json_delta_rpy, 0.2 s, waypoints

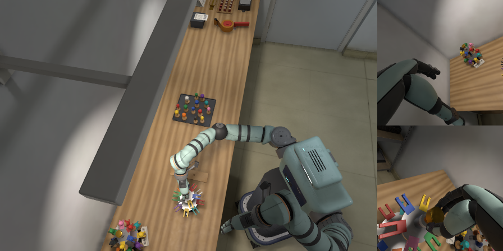R 610 -141 262, -1 -1 -100, 25 97 -1, 25, tips 13 21 104, 18 59 105, 3 57 105. L 487 112 641, 0 0 -100, -100 0 0, 81, tips 13 10 103, 18 -89 104, 3 -90 105. Base. Camera 626 193 1498, -10 -49 -87, -95 30 -6

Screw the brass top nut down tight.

{"right": {"position": {"x": -0.8, "y": -0.5, "z": 0.5}, "rotation": {"roll": 0.5, "pitch": -0.2, "yaw": -27.0}, "grip": 0.13, "thumb": {"thumb_x": 1.9, "thumb_y": 12.6, "thumb_z": -2.9}, "index": {"index_x": 0.1, "index_y": -8.9, "index_z": -1.9}, "middle": {"middle_x": 1.1, "middle_y": -5.8, "middle_z": -1.0}}, "left": {"position": {"x": -0.3, "y": -0.5, "z": 0.1}}}
